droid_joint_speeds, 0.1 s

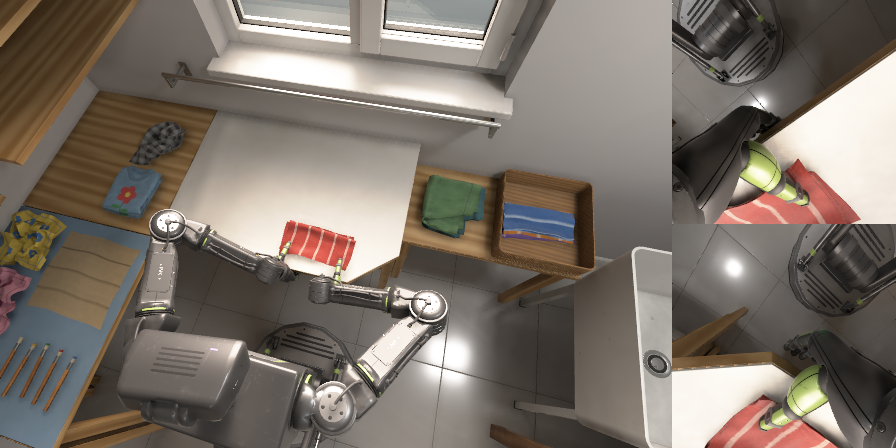R joints 77 36 -104 127 49 -80 -83, 401 -116 763, 83 1 -56, -56 1 -83, 96, tips 15 -11 123, 21 103 125, 4 103 125, -12 104 122, -28 101 104. L joints 90 23 -116 119 58 -71 -74, 419 73 764, 82 0 -57, 57 1 82, 96, tips 15 11 123, 21 -103 125, 4 -103 125, -13 -104 121, -28 -103 103. Torso joints 329. Base. Camera 144 -255 1887, 36 16 -92, 25 -97 -7

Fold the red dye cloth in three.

[-0.02, -0.02, -0.01, 0.04, -0.02, -0.04, 0.05, 0.12, 0.000, 0.000, 0.000, 0.000, 0.000, 0.000, 0.000, 0.000, 0.000, 0.000, 0.000, 0.000, 0.000, 0.000, 0.000, 0.02, 0.03, 0.00, 0.07, 0.00, -0.02, 0.02, 0.12, 0.000, 0.000, 0.000, 0.000, 0.000, 0.000, 0.000, 0.000, 0.000, 0.000, 0.000, 0.000, 0.000, 0.000, 0.000, 0.000, 0.000, 0.000, 0.00]
